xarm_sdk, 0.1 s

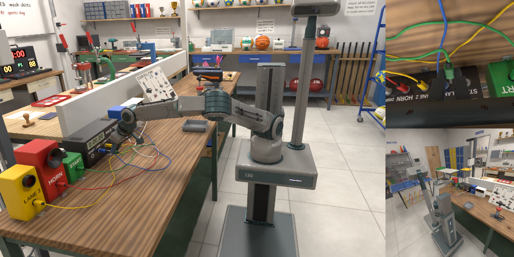R 298 -656 81, -9 -55 -83, 99 -14 -1, 13. Base. Camera 1222 -26 618, -89 -25 -39, -26 97 -4
arm.set_servo_cartesian([297.8, -656.2, 80.7, -179.2, 34.1, 82.3])
arm.set_gripper_position(98)
base.move(0.0, 0.0, 0.0)

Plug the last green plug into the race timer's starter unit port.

arm.set_servo_cartesian([317.5, -677.0, 71.7, -179.5, 34.1, 87.2])
arm.set_gripper_position(0)
base.move(-0.2, 0.0, 0.0)
